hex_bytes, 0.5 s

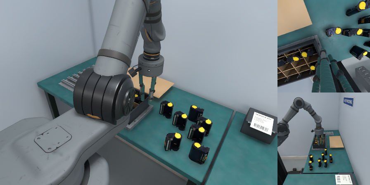R 61 501 656, 0 100 -1, 98 -1 -19, 33. Base. Camera 613, 2 58 81, 100 -4 0

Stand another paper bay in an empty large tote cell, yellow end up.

8F7B6C7F08107FEC2CBE9800800800
